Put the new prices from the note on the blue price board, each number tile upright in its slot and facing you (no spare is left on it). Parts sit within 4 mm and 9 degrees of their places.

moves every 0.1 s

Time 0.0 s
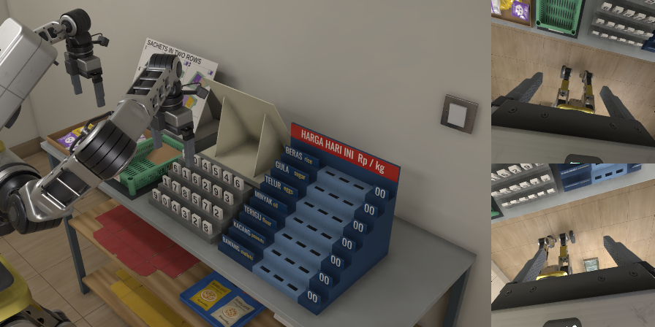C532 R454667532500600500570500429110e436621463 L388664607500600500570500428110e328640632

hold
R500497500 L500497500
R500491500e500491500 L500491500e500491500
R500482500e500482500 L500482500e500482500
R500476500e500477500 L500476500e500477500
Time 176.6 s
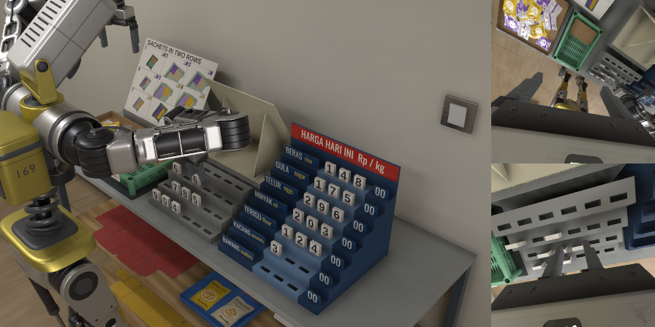C532 R459726601518597517570499429037e488651535 L402646657500600500588500452110e334615660

R489506526e492505524
R495507519
R498506512
R499504506
R500502502
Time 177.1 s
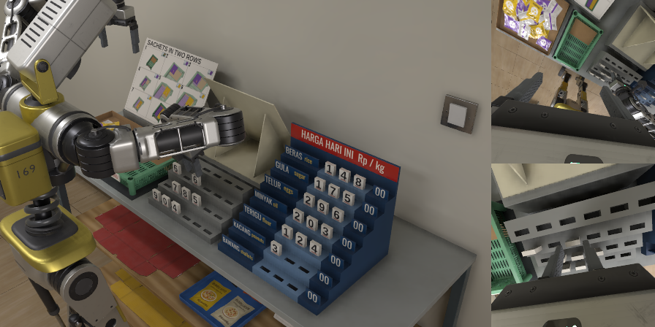C532 R456729611519597518570500429037e485654544 L402646657500600500588500452110e334616660

hold
hold
R502507501500499500500 Le499496501
R503515502
R503517503
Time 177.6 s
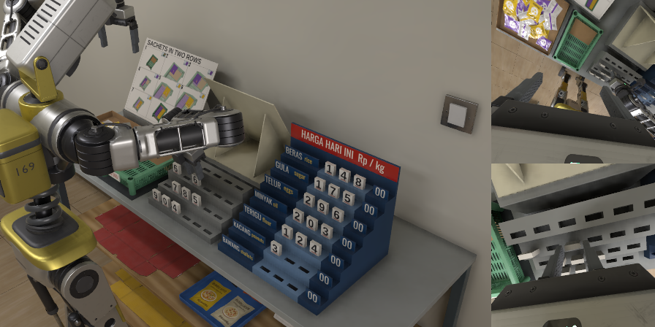C532 R457733611519597518571500429037e485655545 L402646657500600500588500452110e334614660

R502514502
R501508502
R500504501
hold
hold
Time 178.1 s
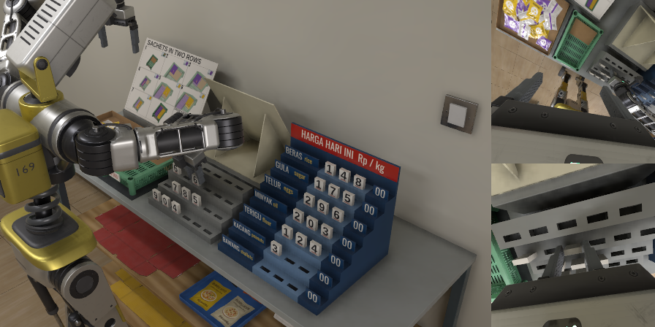C532 R458736612519597518571500429037e484658545 L402646657500600500588500452110e334615660

R500500500500500500485
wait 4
R500500500500500500490
hold
hold
R500495500
R500488499
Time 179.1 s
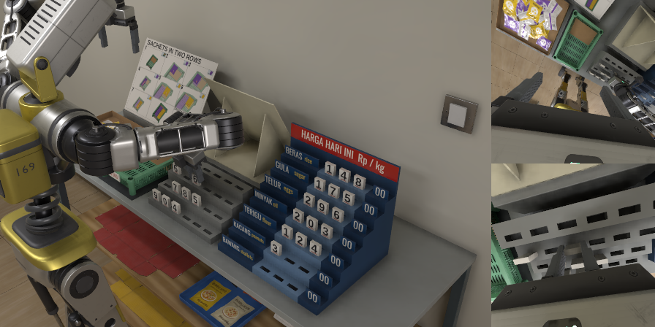C532 R458734612519597518571500429029e484657545 L402646657500600500588500452110e334615660

R498481497
R496477494
R496474488e504483491 Le499500500
R499474481e507482483
R507477474e509485474
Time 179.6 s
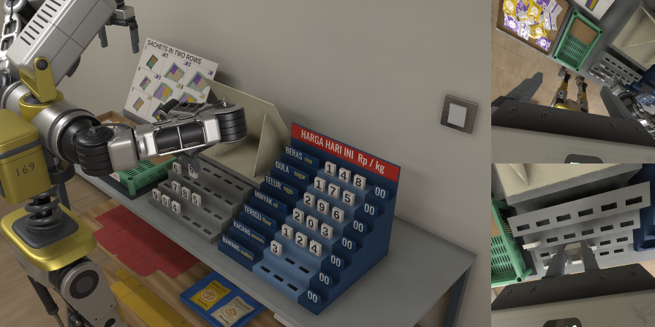C532 R456722606519596519571500430029e486650540 L402646657500600500588500452110e334615660

R517483468e511489463
R527493463e512494451
R534502460e510501443
R537505459e505504442
R537506459e500502442
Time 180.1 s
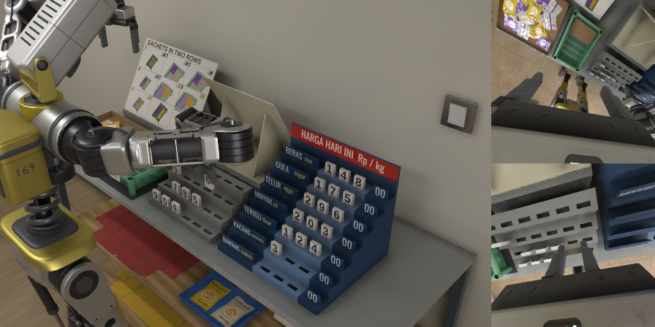C532 R472720584518596519571500429029e490648514 L402646657500600500588500452110e334615660

R537506459
R537506459
R537506458
R537506458
R537506459
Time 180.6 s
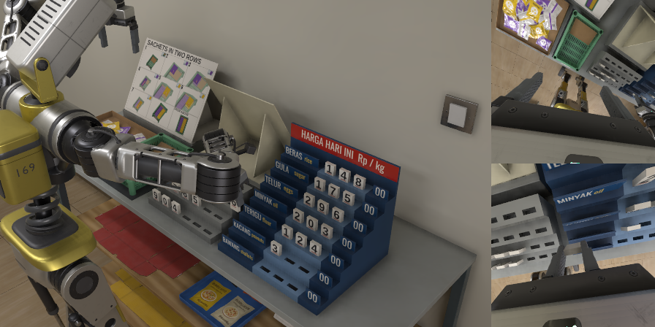C532 R490723561518597519571500429029e483651484 L402646657500600500588500452110e334615660

R537506460
R537506459
R537505459
R537505459
R537506460
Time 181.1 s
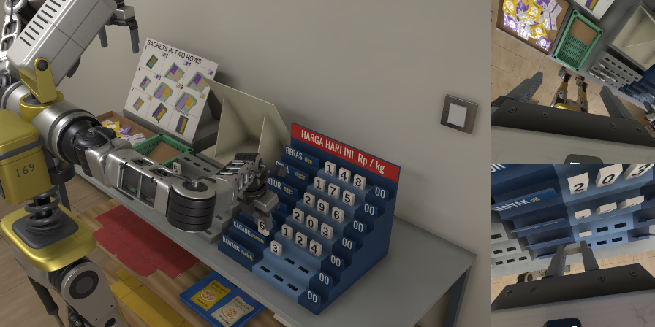C532 R509726538518597519571500429029e471654466 L402646657500600500588500452110e334615660

R536510468
R534514477
R527516487
R520515494
R512513499
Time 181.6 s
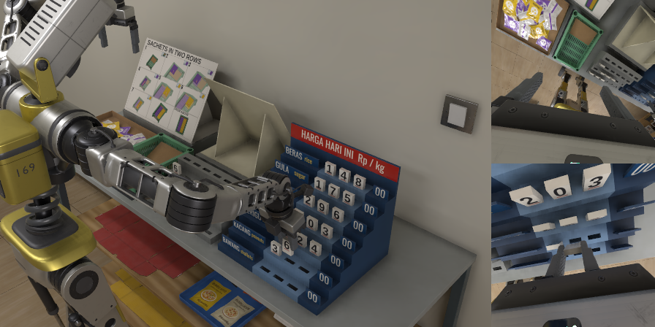C532 R523734529518597518571500429029e471655466 L402646657500600500588500452110e334615660

R506510501
R502507502
R500504501
hold
hold
R500500500
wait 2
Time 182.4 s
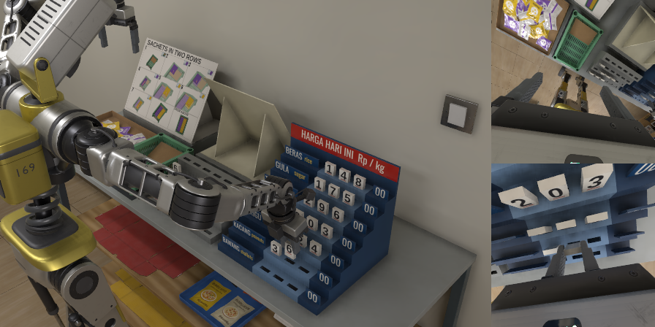C532 R524736529518597518571500429029e472655468 L402646657500600500588500452110e334615660

R499505500
R499510501
R500512501e505498506
R500510501
R500509500
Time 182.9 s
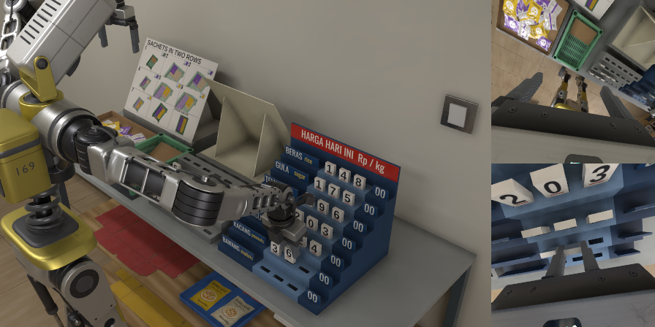C532 R524741530518597518571500429029e474654469 L402646657500600500588500452110e334614660

R500508500
R500507500
R500505500
hold
hold
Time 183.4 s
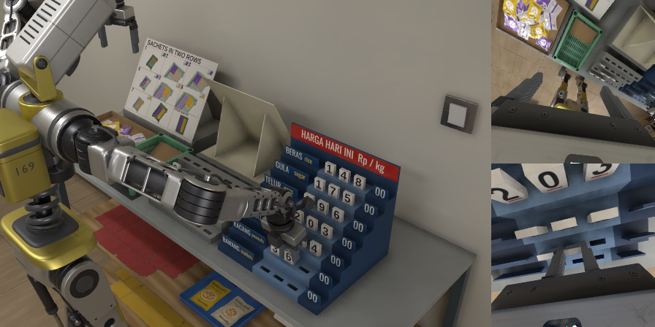C532 R524743530519597518571500429029e475655471 L402646657500600500588500452110e334614660

hold
R500501500500500501514
R500501500500500501508
R500501500500500500500
hold
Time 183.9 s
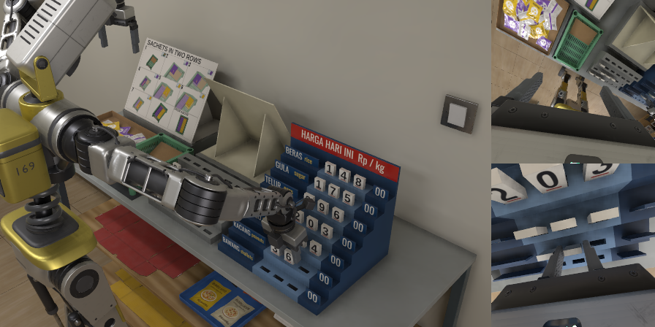C532 R524744530518597518571500429037e475655471 L402646657500600500588500452110e334614660

hold
hold
R498493498
R496486495
R493480493
R490477494
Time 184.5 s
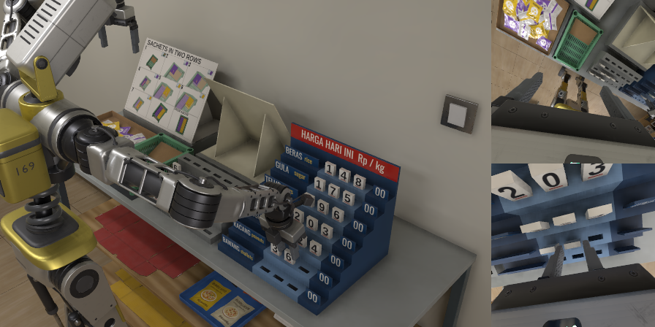C532 R522739528518597519571500429037e472654467 L402646657500600500588500452110e334614660

R483478501
R475481510
R468489522
R464497531
R462501535
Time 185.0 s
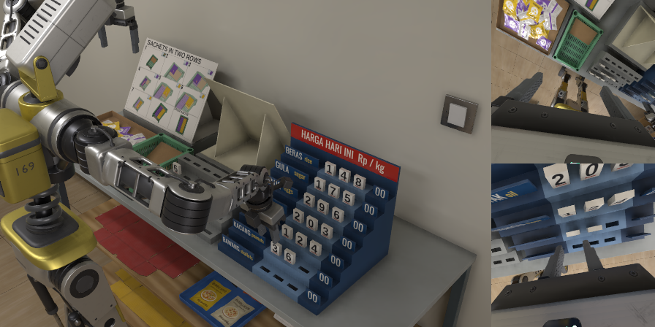C532 R509731536518597518571500429037e469654465 L402646657500600500588500452110e334614660

R462501535
R462500535e519498525 Le500501500
R462501535
R463500536
R461501535
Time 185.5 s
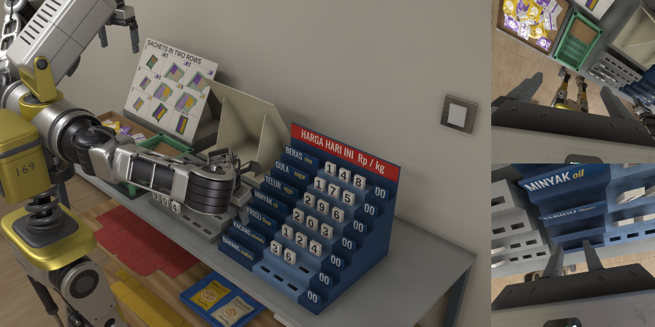C532 R489731556519597518571500429037e480653478 L402646657500600500588500452110e334615660

R461500535
R462500535e517500550
R462501535e514499554
R462500535e509501557
R462500535e505504557
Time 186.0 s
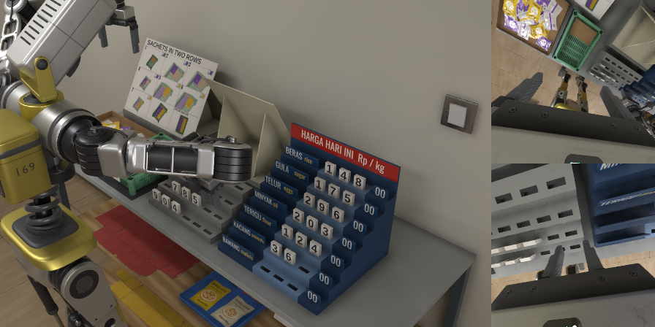C532 R470731576519597518571500429037e490653505 L402646657500600500588500452110e334615660

R463500535e500506557
R462501535e495506558
R462501535e491506556
R462500535e486508554
R464500535e482508551
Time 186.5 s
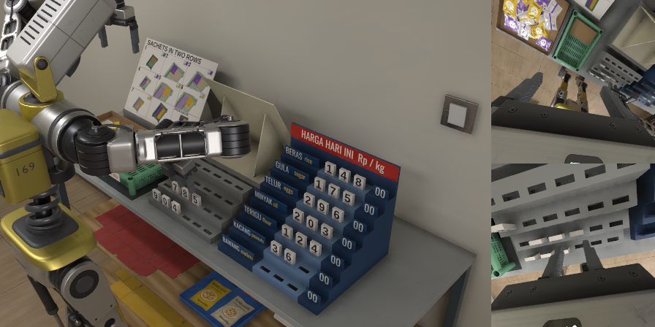C532 R450732595519597518571500429037e488656536 L402646657500600500588500452110e334614660

R470503533e481506544
R477507529
R486509523
R493509517500500500500
R498506511
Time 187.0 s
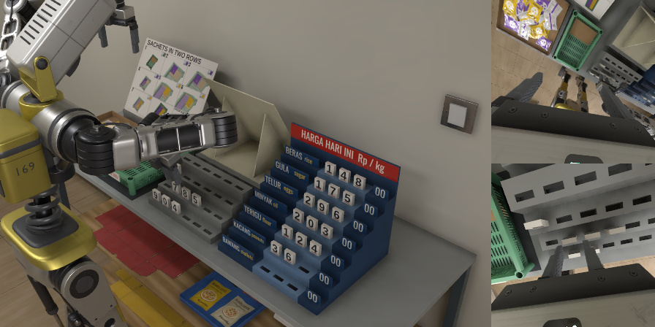C532 R440735610519597518571499429037e480660553 L402646657500600500588500452110e334614660

R500504506
hold
hold
hold
R501508501
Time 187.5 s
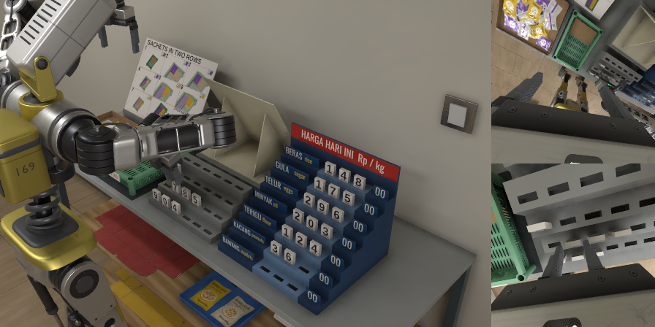C532 R440736612519597518571500429037e480661554 L402646657500600500588500452110e334614660

R502516502501500500500
R503517502
R503513502
R501508501
R500504501
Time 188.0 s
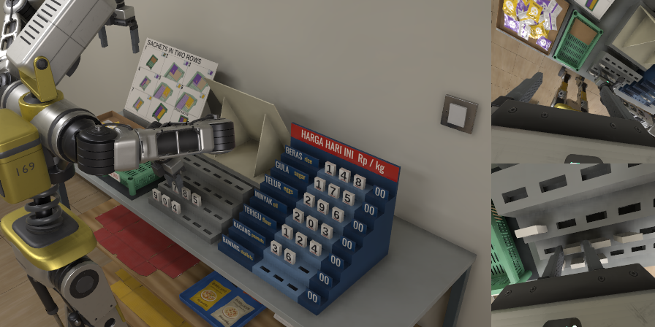C532 R441743612519596519571500429037e479665554 L402646657500600500588500452110e334614660

hold
hold
R500500500500500501485
hold
R500501500500500500500
hold
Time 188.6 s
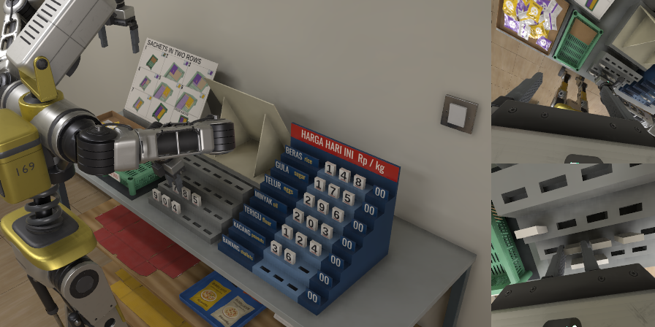C532 R441743613518597519571501429029e479666554 L402646657500600500588500452110e334614660

hold
R500501500500500500490
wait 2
R500495500
R500489499
R498482498e503488499
R496477494e503485499
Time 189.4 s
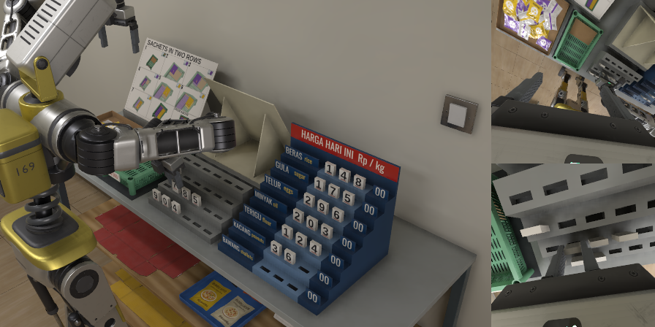C532 R441739612518597519571501429029e480663554 L402646657500600500588500452110e334614660

R497473489e506484494
R500472482e509484488
R509476475e512483480
R519481470
R530490466
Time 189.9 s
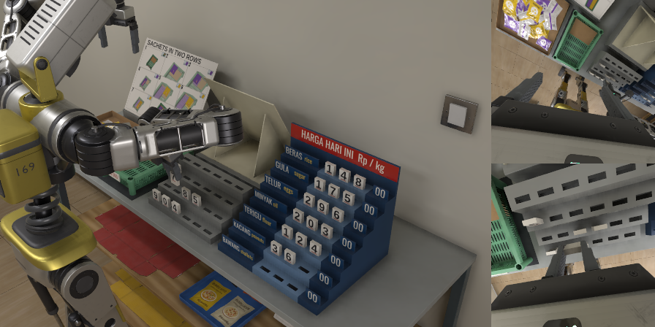C532 R444726601518596519571501429029e485654544 L402646657500600500588500452110e334615660

R537497464
R540502463
R541502463e510495439
R541501463e503493438
R541501463
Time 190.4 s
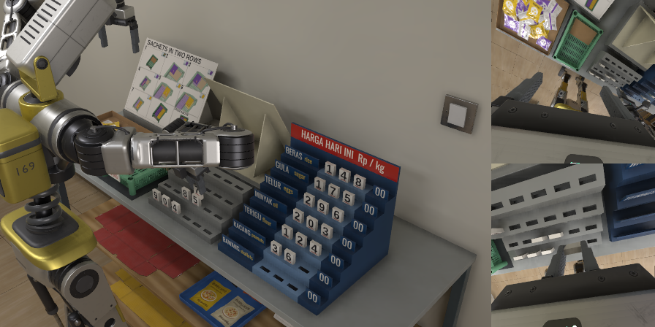C532 R464726581518596519571501429029e490652512 L402646657500600500588500452110e334614660

R541502463
R541501463
R541501463
R541501463
R541502463
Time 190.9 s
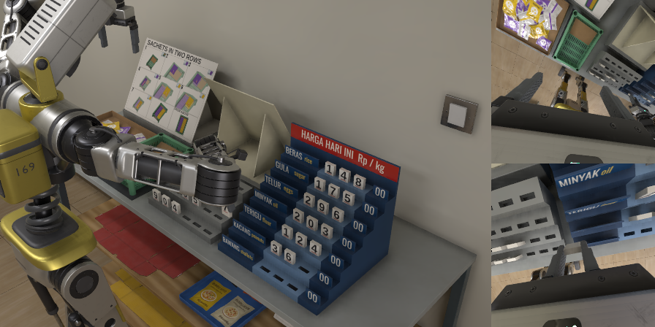C532 R485726560518597519571501429029e481653480 L402646657500600500588500452110e334615660

R541501463
R541501463
R541501463
R541502463
R541502463
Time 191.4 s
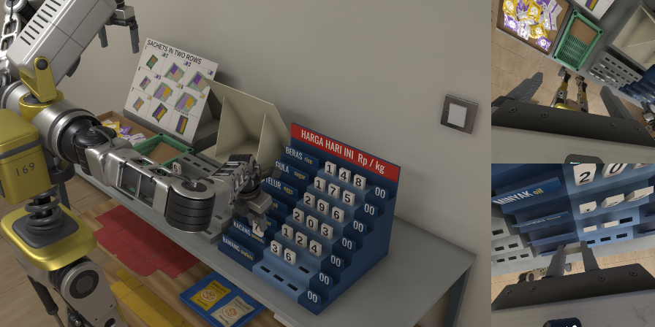C532 R506727539518597519571501429029e469654464 L402646657500600500588500452110e334615660

R541501463
R540501464
R539506471
R537511480
R529514490499500499500
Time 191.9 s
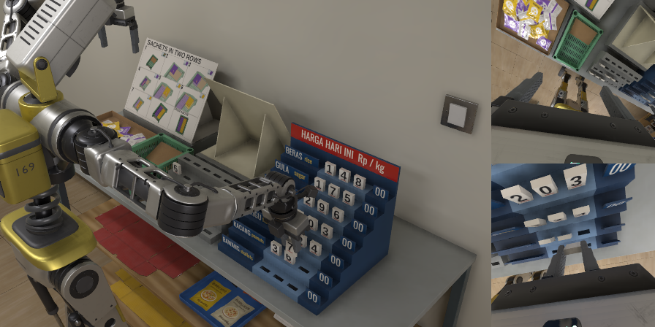C532 R526730522517597519571501429029e468654463 L402646657500600500588500452110e334615660

R521514496
R512513500
R506511501
R502507501
R500504500
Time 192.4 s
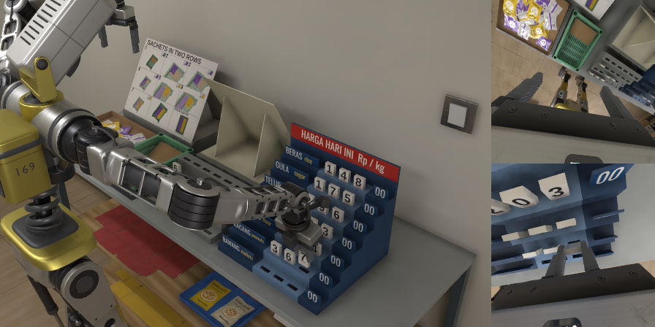C532 R532736521518597518571500429029e472655467 L402646657500600500588500452110e334615660

hold
R500500500
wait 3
R500505501
R501509502
R501511501
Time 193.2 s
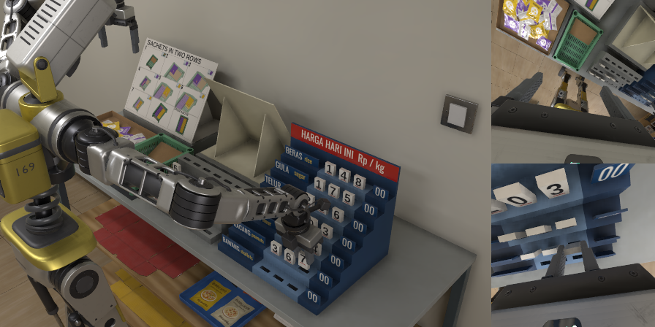C532 R533738521518597518571500429029e473655468 L402646657500600500588500452110e334615660

R500510500
R499509500
R500508500
R500509500
R501507501
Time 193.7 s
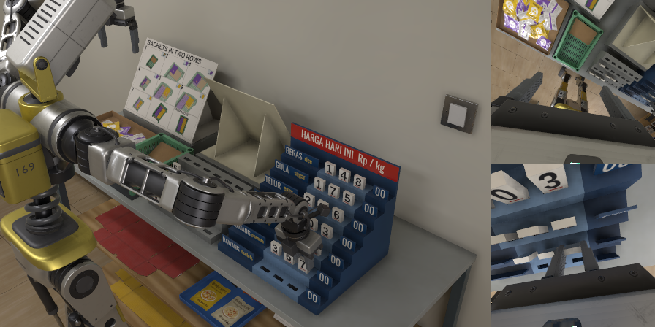C532 R532743521518597518571500429029e474656470 L402646657500600500588500452110e334615660

hold
hold
hold
R500501500500500500514
R500501500500500500508
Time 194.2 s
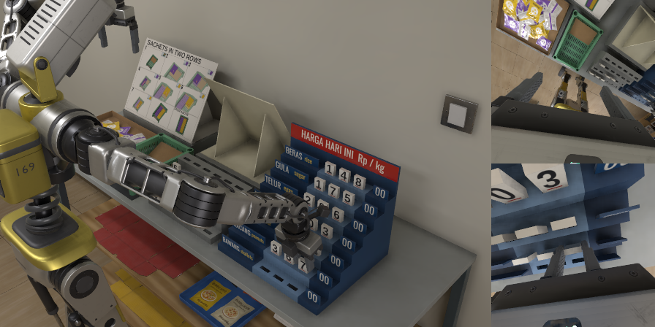C532 R532743521518597518571500429043e474656470 L402646657500600500588500452110e334615660

hold
hold
hold
hold
R498493498
R496486496
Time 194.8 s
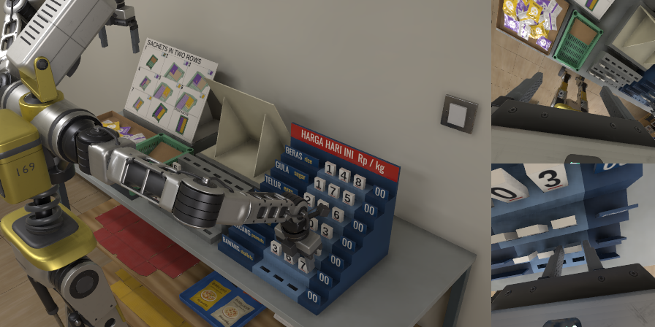C532 R532742520518597518571500429037e474655469 L402646657500600500588500452110e334615660

R493480494
R489478494
R482478500
R474482508500500501500
R466491519
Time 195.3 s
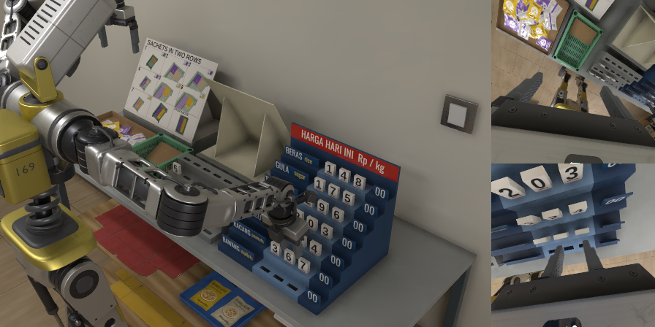C532 R522731522518597518570500429037e467654462 L402646657500600500588500452110e334615660

R461500528499500501500
R459504532
R459504532499500501500
R459504532499500502500
R459504532
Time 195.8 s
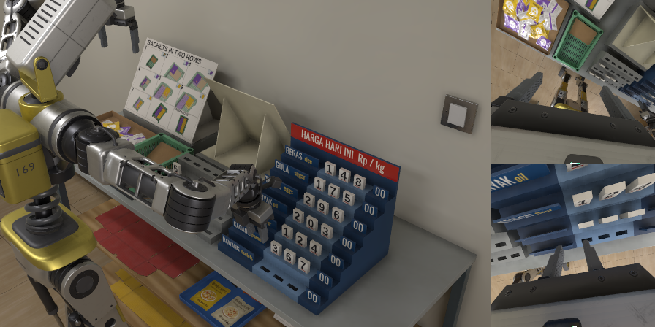C532 R501733539516597516570500429037e470654465 L402646657500600500588500452110e334615660

R459504532499500501500
R459504532499500501500
R459504532499500502500e521503532
R459504532e521502537
R459503532499500501500e521502543
